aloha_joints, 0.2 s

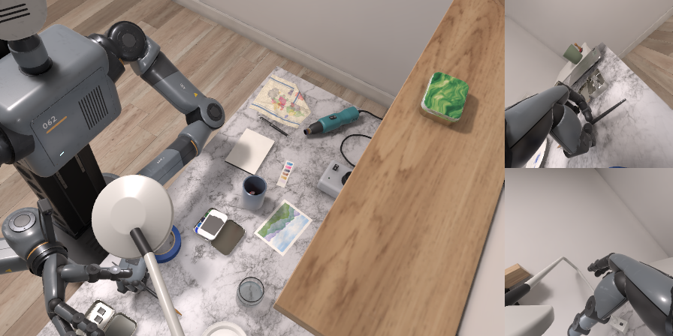R joints -18 87 10 144 -15 -62 169, 525 -289 379, 93 36 -9, 38 -88 29, 96, tips 17 -13 122, 29 106 124, 6 107 125, -18 107 121. L joints 48 21 -70 112 32 -58 14, 427 -190 27, 20 -9 -98, -20 97 -13, 0, tips 17 -35 108, 24 -52 109, 6 -45 64, -13 -42 57. Torso joints 531. Camera 752 -339 1062, -22 50 -84, 84 53 9
[0.834, 0.372, -1.223, 1.954, 0.560, -1.012, 0.246, 0.00, 0.017, -0.035, 0.108, 0.024, -0.052, 0.109, 0.006, -0.045, 0.064, -0.013, -0.042, 0.057, -0.315, 1.516, 0.171, 2.510, -0.267, -1.088, 2.956, 1.00, 0.017, -0.013, 0.122, 0.029, 0.106, 0.124, 0.006, 0.107, 0.125, -0.018, 0.107, 0.121, 0.531]

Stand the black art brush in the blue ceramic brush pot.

[0.843, 0.388, -1.194, 1.986, 0.597, -1.042, 0.257, 0.00, 0.018, -0.041, 0.105, 0.023, -0.047, 0.105, 0.006, -0.045, 0.064, -0.013, -0.041, 0.057, -0.314, 1.517, 0.170, 2.511, -0.267, -1.089, 2.956, 1.00, 0.017, -0.013, 0.122, 0.029, 0.106, 0.124, 0.006, 0.107, 0.125, -0.018, 0.107, 0.121, 0.531]
